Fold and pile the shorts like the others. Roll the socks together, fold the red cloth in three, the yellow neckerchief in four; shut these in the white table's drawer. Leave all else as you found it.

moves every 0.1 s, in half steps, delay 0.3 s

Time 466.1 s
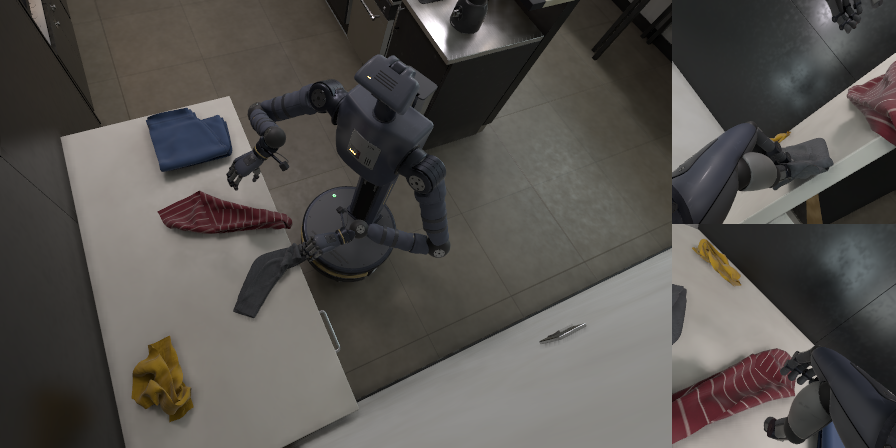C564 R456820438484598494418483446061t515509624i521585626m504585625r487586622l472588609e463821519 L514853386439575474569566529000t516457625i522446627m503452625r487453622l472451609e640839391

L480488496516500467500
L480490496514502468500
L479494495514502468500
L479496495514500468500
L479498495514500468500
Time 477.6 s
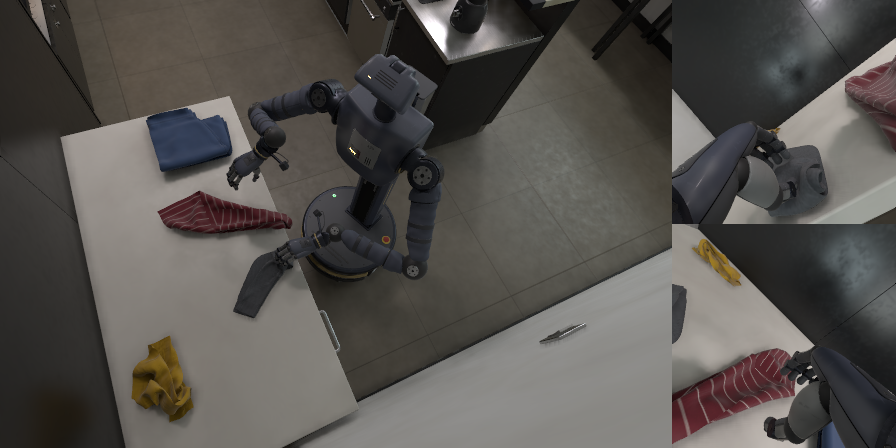C564 R456820438484598493418483446061t515509624i521585626m504585625r487586622l472588609e463821519 L493857382446581477575558532018t516465622i521434624m504431625r487433621l473430609e609823363

L500504500508500479500t502481493i500511497m501506498r500502500l500502500
L500504500508500479500t505466483i499520493m501510496r500503500
L499502499508500479500t504470484i499518493m500511496r500503500l500503500
L497502497510500478500t503484491i500513495m500507498r500503500l500503500
L497502497511500476500t502491496i500512496m500503500r500503500l500504500
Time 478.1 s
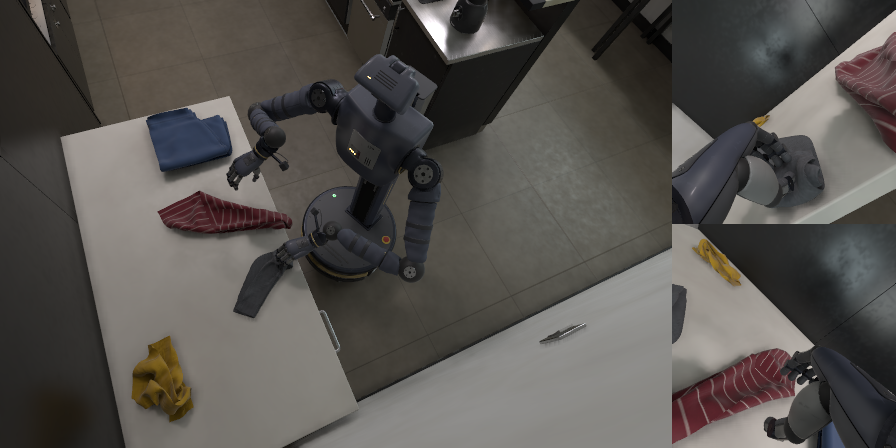C564 R456820438484598493418483446061t515509624i521585626m504585625r487586622l472588609e463821519 L494858382459590483583544535009t516460621i521438624m504435624r487435621l473434609e605818359

L496502498511500476500t502496499i500509497m500501501r500504500l500504500
L496502498511500474500t499521508i500496502m500494504r500498500l500498500
L496502498511500471500m500493504r500497500
L496502498513500469500t499518506m500493504r500497500
L496504498514500468500t500512504i500499501l499500500e455468495
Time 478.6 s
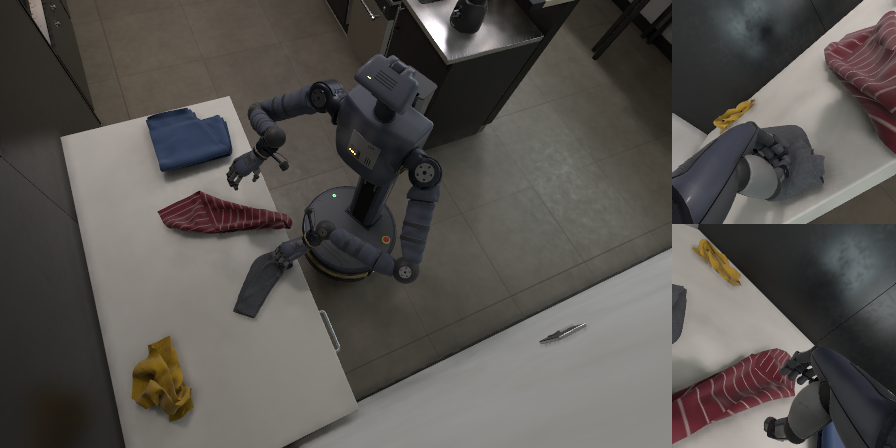C564 R456820438484598493418483446061t515509624i521585626m504585625r487586622l472588609e463821519 L494859382481598492590520538000t516448617i521442624m504443622r487441621l473439609e596811356

L496504498514500465500t500511503
L496504498514500468500m499496502
L499506499509500481500t500509502
L503506500503500492500t500505501
L503506500
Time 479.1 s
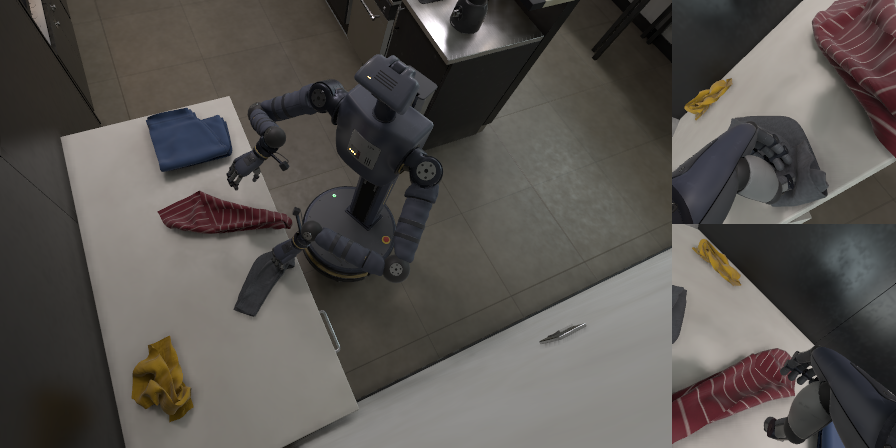C564 R456820438484598493418483446061t515509624i521585626m504585625r487586622l472588609e463821518 L494859382510599504592489539014t515467625i521438626m504439625r487438621l472436609e584803355

Lt500501500
Lt500499499
L503506500m500496501l500499500
L504496502t500501499i500498499m500494501r500498500l500497500
L507484502502500496500t500500499l500498500
L510482505t500504499i500495500m500492501r500496500l500496500
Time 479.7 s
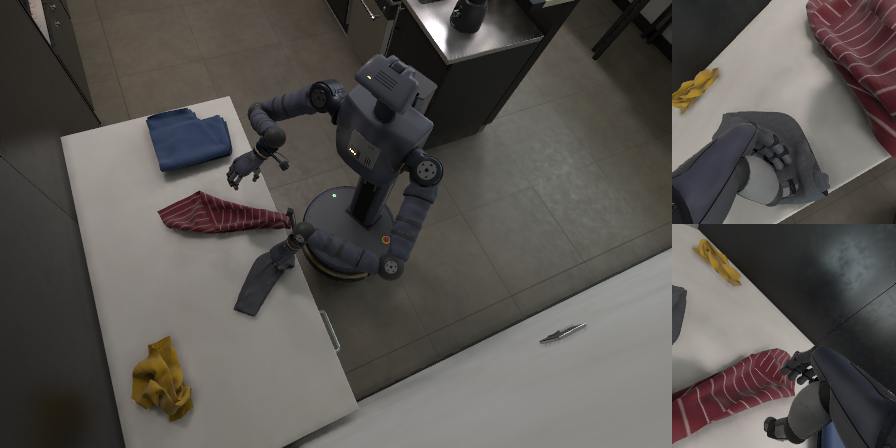C564 R456820438484598493418483446061t515509624i521585626m504585625r487586622l472588609e463821518 L494859382516598507591483538019t515472625i521438626m504438626r487438621l472436609e583802356

L513488505500500503500t500502500i500497501
L517496506497500508500t500503500i500495500m501493499r500495500l500495500
L524500508494500514500i500497500m500498499
L526502511492500521500t500504500i500495500m500499499r500495500l500495500
L526504511490500525500t500503500i500497500m500502500r500497500
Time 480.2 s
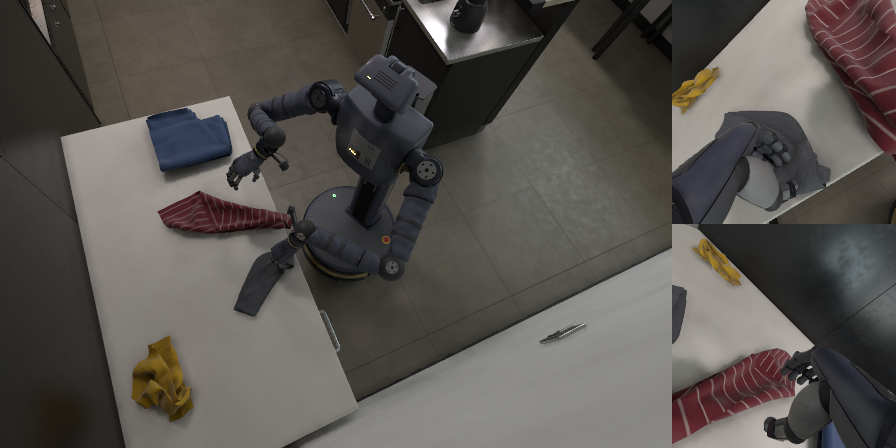C564 R456820438484599493418483446061t515509624i521585626m504585625r487586622l472588609e463821518 L496856383516598507591483538028t515474624i521434626m504429626r487434621l472432609e585802354

L522506510490500525500t500504500i500496500m500499500r500496500l500496500
L517510506490500525500t500502500i500498500m500499500r500498500l500498500
L511514506489500526500t500504500i500496500m500497500r500496500l500496500e539522505
L511518506487500528500t500502500i500499500m500499500r500498500l500498500
L510522505489500529500t500504500i500496500m500496500r500496500l500496500
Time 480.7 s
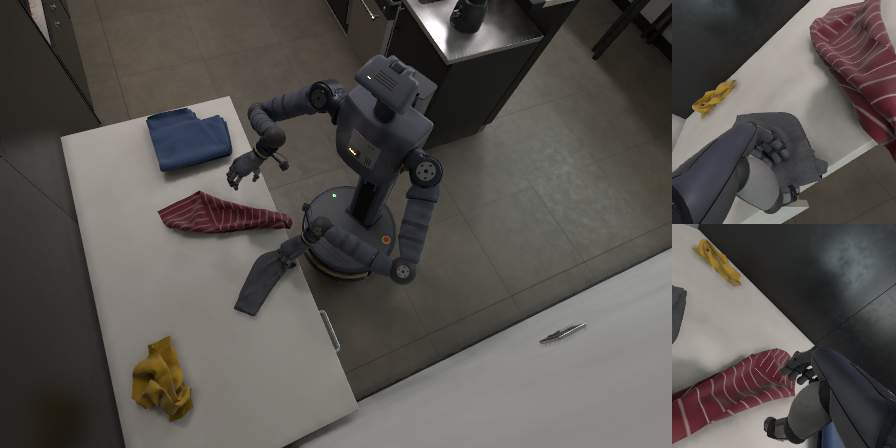C564 R456820438484598493418483446061t515509624i521585626m504585625r487586622l472588609e463821518 L501857385499600499592502539035t515478624i521428625m504428625r487428622l472426609e595806354

L508528503487500531500t500502500i500499500m500498500r500499500l500499500
L508526503486500532500i500499500m500498500
L511520503486500532500t501499500i500502500m500501500r500502500
L511516503487500531500t501496500r500506500l500506500
L511516503487500531500t500499500i500501500m500501500r500502500l500501500e538532527
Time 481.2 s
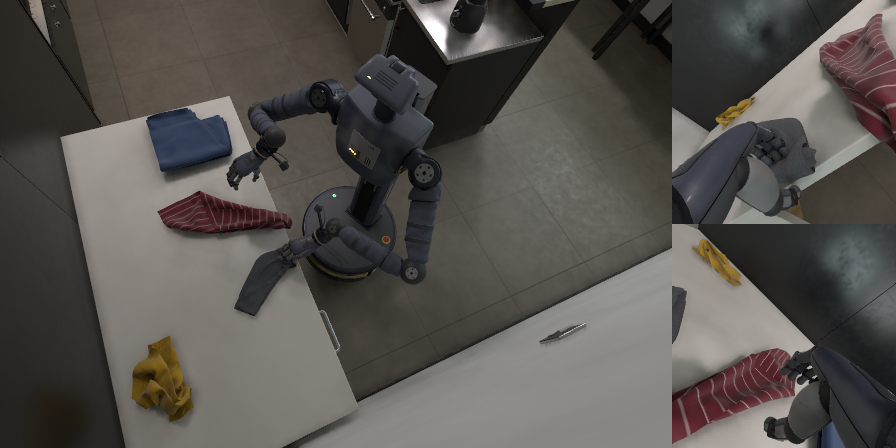C564 R456820438484598493418483446061t515509624i521585626m504585625r487586622l472588609e463821519 L503861386473595488588530537044t514482624i521424625m504423625r487423622l472421609e606814357

L511514503489498529500t500497500i500503500r500504500l500504500
L511512503489500529500t501486497i500509498m500505499
L510512502489500526500t500498500i500505500m500505500r500502500l500502500
L510510502489500526500t500500501i500504500m500505500r500502500l500502500
L508510503489498526500i500503500m500504500
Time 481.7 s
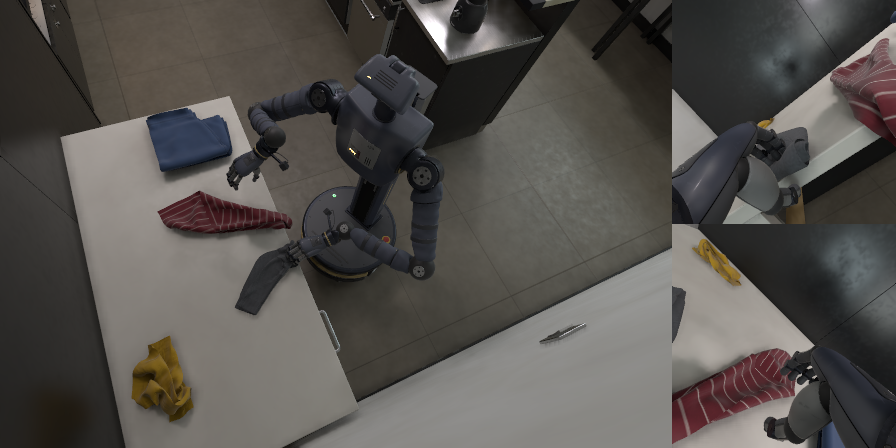C564 R456820438484598493418483446061t515509624i521585626m504585625r487586622l472588609e463821519 L505864387444580477574560531041t515479624i521424626m504422625r487427622l472425609e619825366

L508510503490498525500t500499500i500502500m500501500r500504500l500503500
L507508502489500524500t501485497i500509499m500505499r500504500l500504500e502514514
L507508499489500524500t500496500i500505500m500505500r500504500
L506508500490500522500i500505500m500505500
L507508502492498521500m500505500
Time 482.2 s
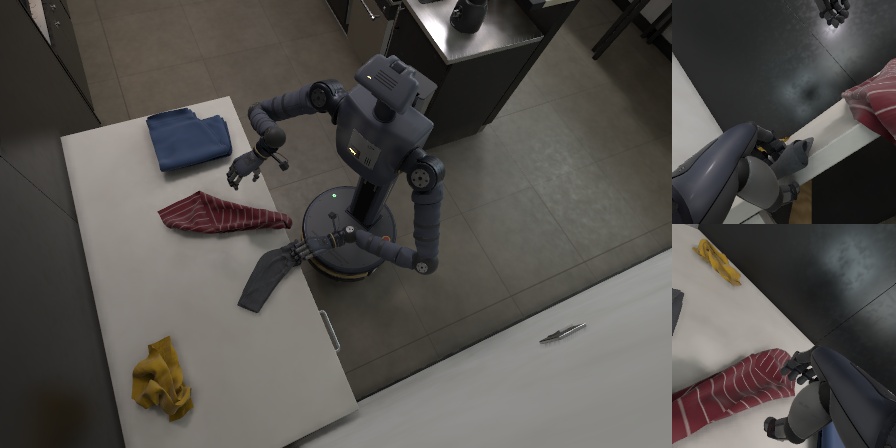C564 R456820438484598493418483446061t515509624i521585626m504585625r487586622l472588609e463821519 L506865388429563470558577525034t515476624i521428625m504426625r487430622l472428609e623830371

L506506500495498515500t501492498i499507498m500503499r500504500l500503500
L501504499498500507500t502477493i499514496m500507498r500504500l500504500
Lt503474490i499515495m500508497r500504500
Lt501486495i500511497m500506498l500502500
Lt500497499i500508498m500504499r500503499l500502500
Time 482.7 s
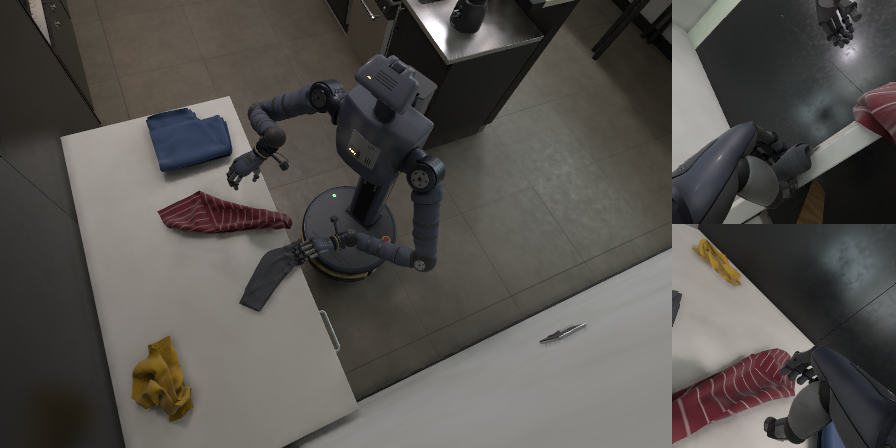C564 R456820438484598493418483446061t515509624i521585626m504585625r487586622l472588609e463821519 L508865388418546465542589518023t515470624i521433626m504431626r487434622l472432610e623833374

Lt500502501i500506499m501502500
Lt500502501r501503499l500502500
Lt499502501i500505499
Lt499502501i500504500
Lt499502501i500503500m500501500
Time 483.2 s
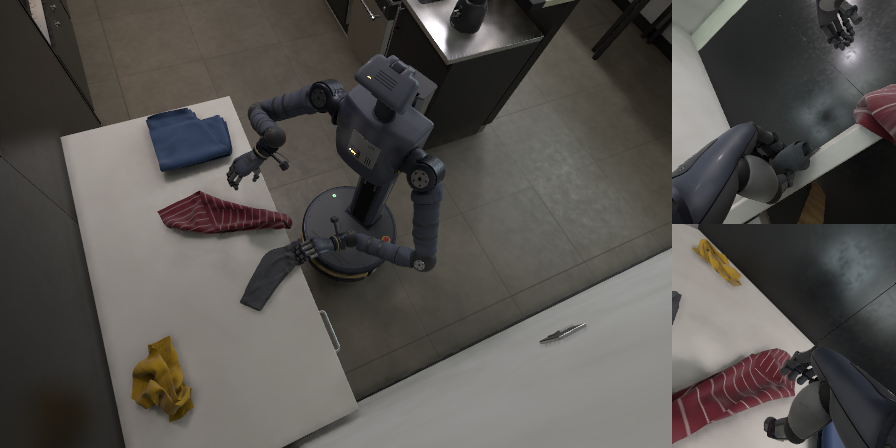C564 R456820438484598493418483446061t515509624i521585626m504585625r487586622l472588609e463821519 L508865388417545466541590517012t516461622i521435625m504433625r487437622l472437610e623833374

Lt500502501r500502500
Lm500502500r500503500l500501500
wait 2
L499502496500498497500t500501500r500501499l500499500
L497498497502498496500t499497500i500505500m500505500r500505499l500505500
L496494496i500506500r500506500l500506500
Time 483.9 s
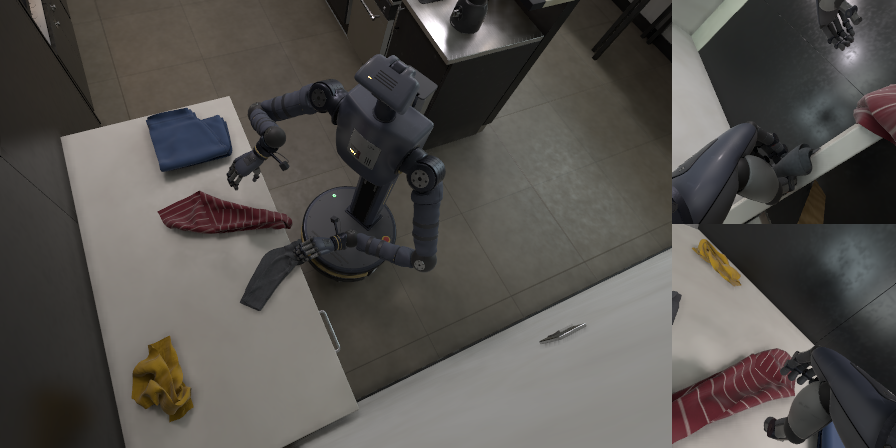C564 R456820438484598493418483446061t515509624i521585626m504585625r487586622l472588609e463821519 L508865388417545466541590517017t516466624i521436626m504433625r488439622l473438609e623833374

L496494496t500496500i500507500m500506500l500506500
L497496494t500495500i500508499m500506499r500506500l500506500
Lt500494500i500509499m500506499r500507499l500506500
Lt500498499m500507499r500507499l500506500
Li499504499r500507499
